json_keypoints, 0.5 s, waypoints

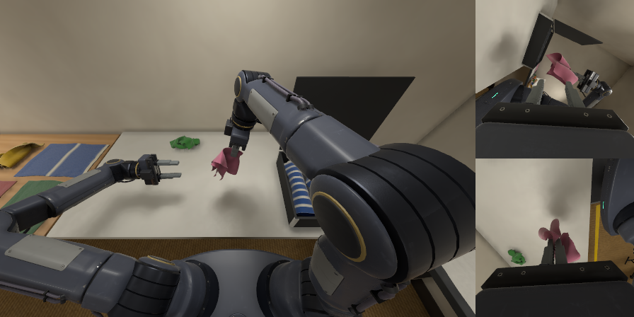R 414 13 302, 2 21 -98, -99 12 0, 3. L 417 235 205, 4 -100 -2, 37 0 93, 43. Base. Head 0 49. Camera 50 2 687, 66 0 -75, 0 -100 0
{"right": {"points": [411.5, -11.5, 419.7, 425.7, 11.8, 302.3, 402.9, 14.7, 302.4]}, "left": {"points": [411.9, 354.7, 207.0, 428.7, 234.8, 233.9, 405.4, 235.0, 175.2]}, "base": [0.0, 0.0, 0.000], "head": [0.001, 0.851]}

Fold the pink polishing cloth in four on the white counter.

{"right": {"points": [406.8, -9.7, 419.8, 423.7, 10.5, 302.3, 404.7, 16.9, 302.4]}, "left": {"points": [411.6, 342.0, 210.6, 440.5, 223.3, 230.0, 400.8, 221.5, 184.9]}, "base": [0.0, -0.1, 0.000], "head": [-0.002, 0.850]}
